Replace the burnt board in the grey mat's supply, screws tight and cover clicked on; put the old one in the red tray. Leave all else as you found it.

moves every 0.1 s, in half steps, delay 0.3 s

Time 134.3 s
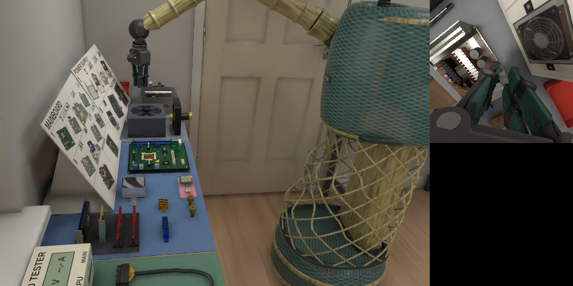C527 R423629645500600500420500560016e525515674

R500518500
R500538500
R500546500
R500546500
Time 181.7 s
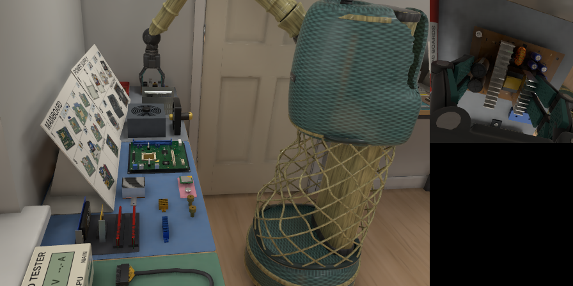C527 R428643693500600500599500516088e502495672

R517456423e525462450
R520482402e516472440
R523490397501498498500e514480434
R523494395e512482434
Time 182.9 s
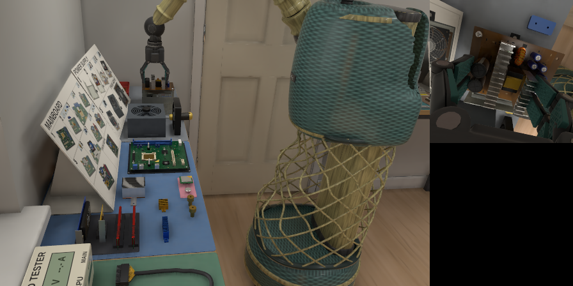C527 R440625643500600501598500518088e517476638

R499506502
hold
hold
hold
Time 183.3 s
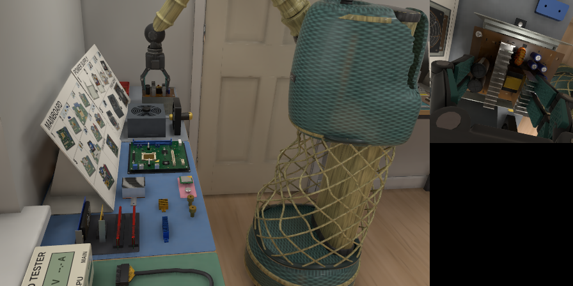C527 R441631638500600500598500518088e515479633

hold
hold
R503510499
R502522501
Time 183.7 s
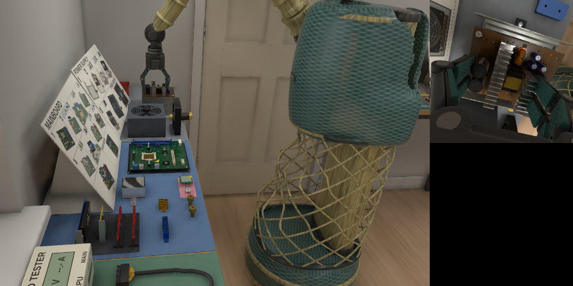C527 R441631638500600500598500518088e515479633

R502530501
R500532500
R500534500
R502534501
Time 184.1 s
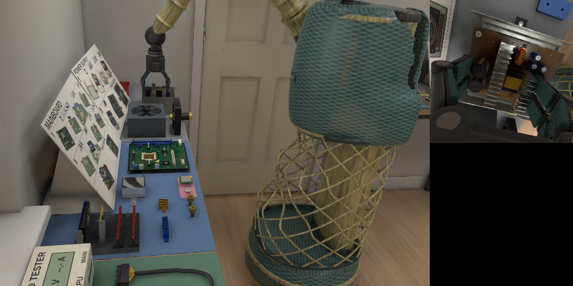C527 R441634638500600500598500518088e514480633

R503532499
R503528499
R501516498
hold
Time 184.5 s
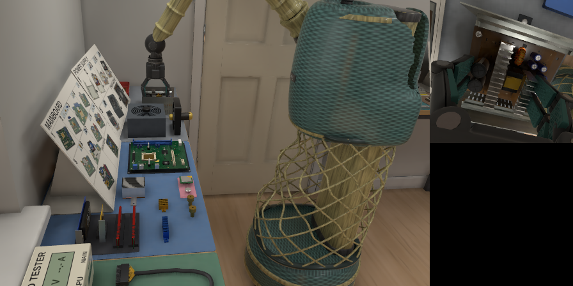C527 R441642638500600500598500518088e510485634

hold
hold
hold
hold
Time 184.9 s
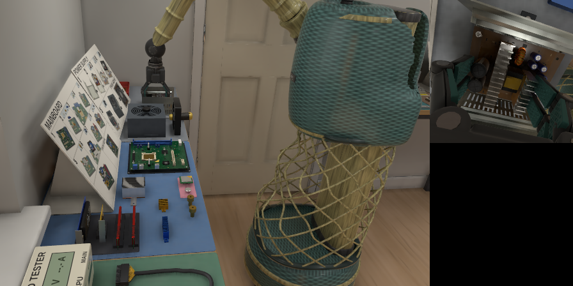C527 R441646638500600500598500518088e507488634

R500498500
hold
R502502501
R502504501
R501504498
R501504498
R500504500
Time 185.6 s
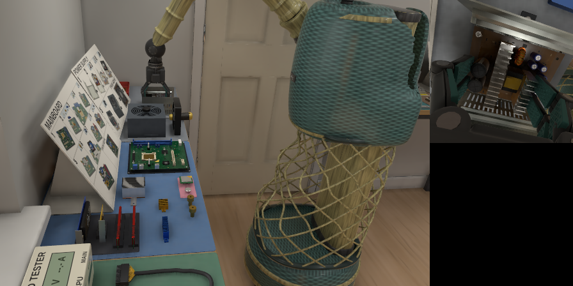C527 R441646638500600500598500518088e507488634

R500504500
R502502501
R503504499
R501506498
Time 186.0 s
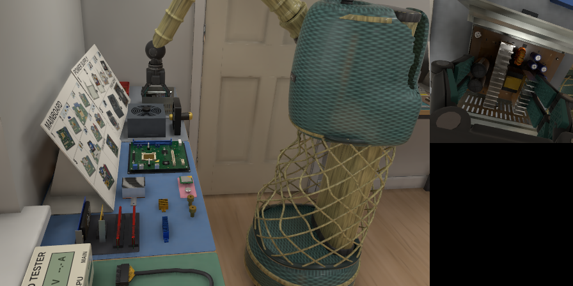C527 R441648638500600500598500518088e506489634

R500508500
R500498500
hold
hold
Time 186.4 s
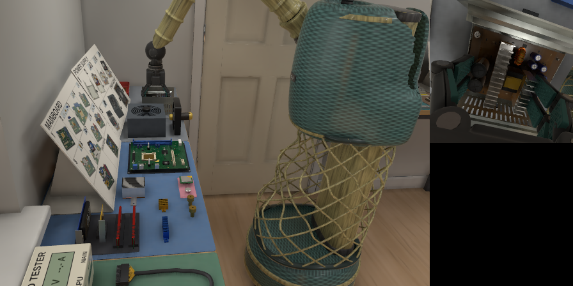C527 R441648638500600500598500518088e506490634

hold
hold
hold
R500500500500500500512
hold
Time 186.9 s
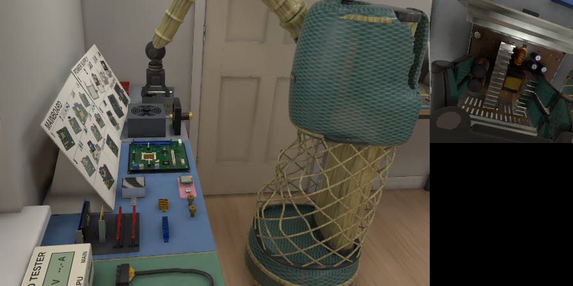C527 R441648638500600500598500518088e506490634

hold
hold
hold
hold
R502472501
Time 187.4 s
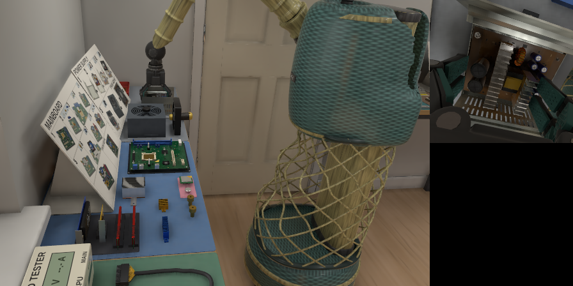C527 R441649638500600500598500518100e506490634

R500442500
R500416500
R499410502
R497420503
R499442502
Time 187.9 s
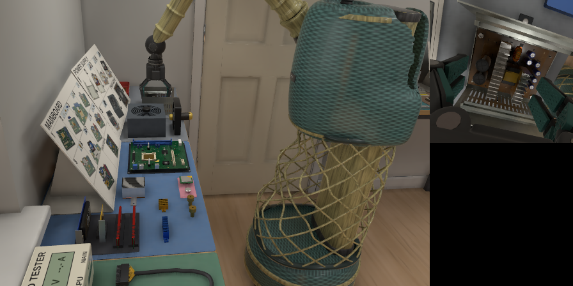C527 R441640638500600500598500518100e509486634

R499468502
hold
hold
hold
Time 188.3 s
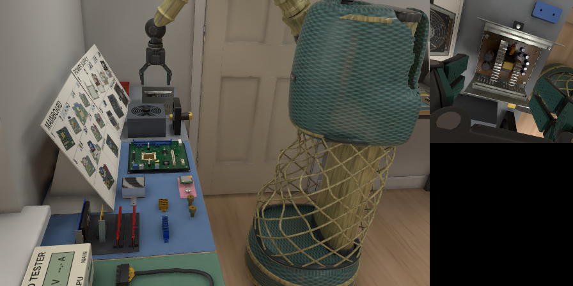C527 R441625639500600500598500518100e518476633

hold
hold
B496500500
B485500500
B470500501
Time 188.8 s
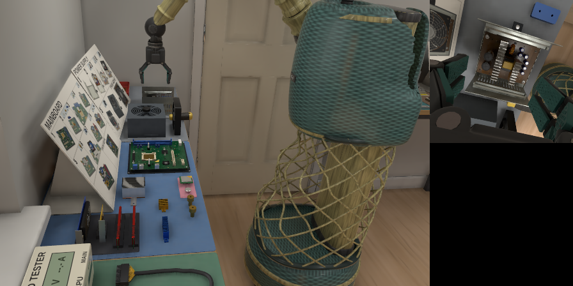C527 R441624639500600500598500518100e519475633

B457500501
B450500501
B448500502
B451500502
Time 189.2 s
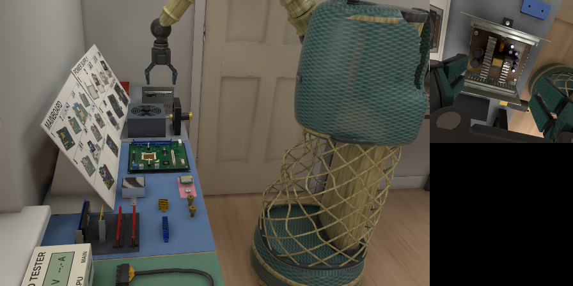C527 R450625640501600500598499518100e525476634

B460500501
B473500500
hold
hold
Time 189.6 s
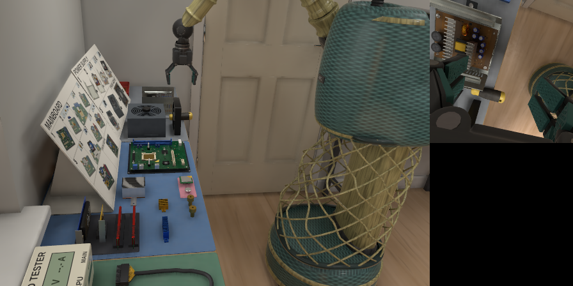C527 R471624642500600500598500518100e547476636

hold
hold
hold
hold
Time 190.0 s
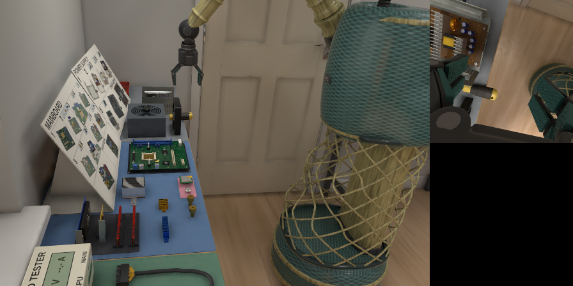C527 R475625642500600500598500518100e554475636

hold
hold
hold
hold
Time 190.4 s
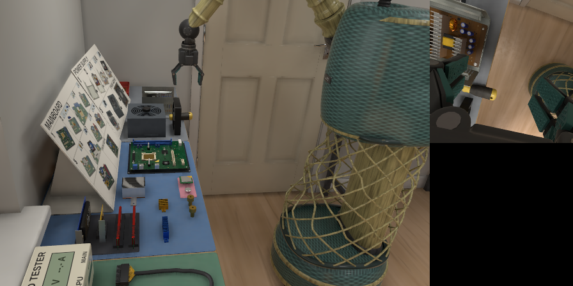C527 R476625642500600500598500518100e554475636

R500496489501500520460
R502492479500500541460
R507484473501502555460
R507482468504504560462
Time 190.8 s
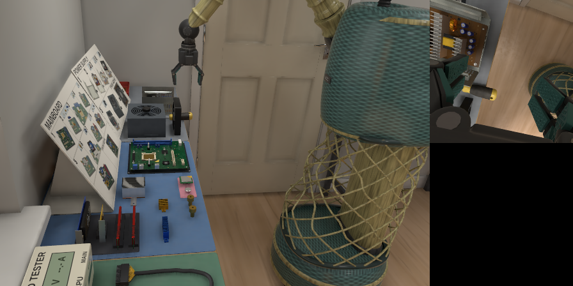C527 R475625642498600500598502518100e554475636

R507486468501504561500
R509490467495502559500
R514492471492502557500e490502541
R518500473488498556500e468518541
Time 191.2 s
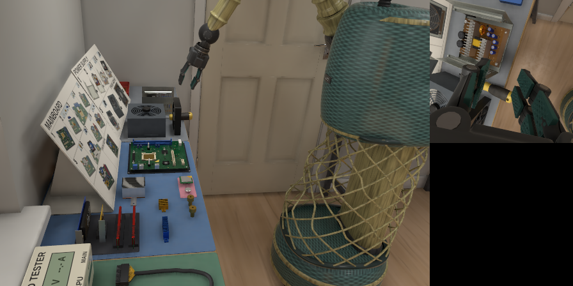C527 R476622636459591502590540517046e563468634

R524508469487494553500
R528514468485494552500
R534522471486492550500
R540528471487490549500e411598496
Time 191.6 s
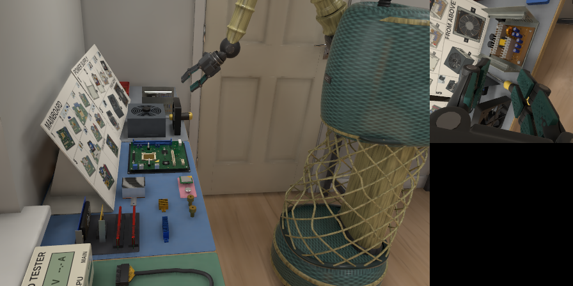C527 R479621629425566496566574512046e561468640

R543532470488490549500e408618477
R540546471490492546500e405638468
R535562478492494540500e410654461
R528574484493498532500e422656464
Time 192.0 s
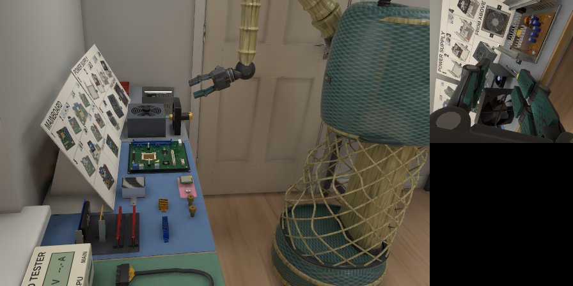C527 R487626623407535486534594507046e545483644

R515588489495500517500e440642473
R506590496499498508500
R503574499
R502550501499500502500
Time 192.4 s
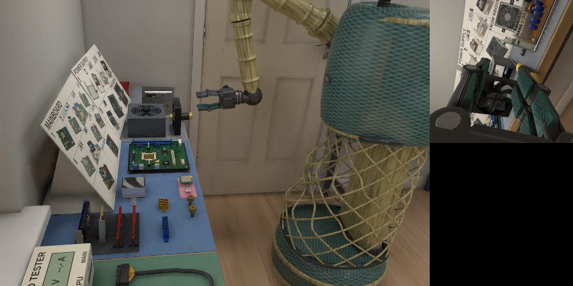C527 R493640619402510483510600502046e527513637

R503522499
hold
hold
hold
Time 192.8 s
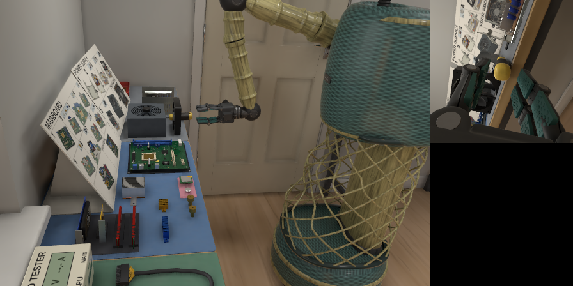C527 R494654619402507482507600501046e520533635

R483502493500498500500
R466502488500496500500
R460502488e504490491
R461504489
R463502489
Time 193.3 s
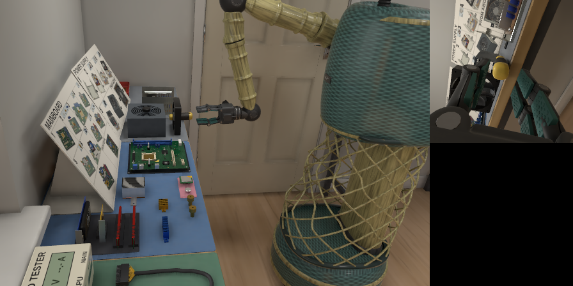C527 R493654618402507481507600501046e520534635

R468502493
R482502497
R496500498
hold
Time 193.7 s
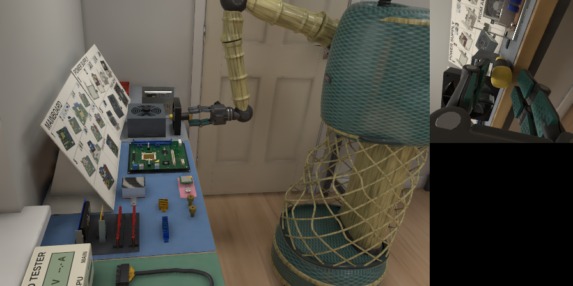C527 R484655616402507480507600501046e520532634

R500498500500498500460
R500500500500498500460
R500500500500500500460
R501502498
